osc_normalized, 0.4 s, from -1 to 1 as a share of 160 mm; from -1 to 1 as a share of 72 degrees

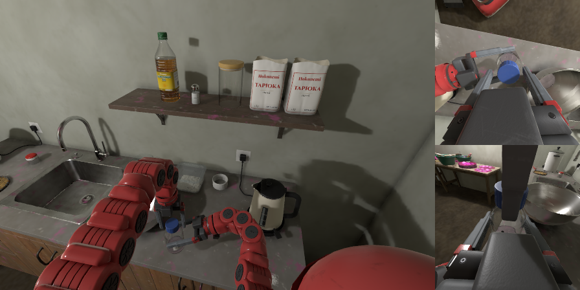R 630 -136 138, 44 85 -31, 89 -46 0, 67. L 625 -146 203, 0 0 -100, 49 87 0, 68. Camera 162 -49 841, 71 -44 -55, -52 -85 0

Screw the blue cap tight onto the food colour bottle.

[0.000, 0.000, 0.000, 0.000, 0.000, 0.000, -0.43, 0.003, 0.001, 0.048, 0.000, 0.000, 0.000, -0.70]
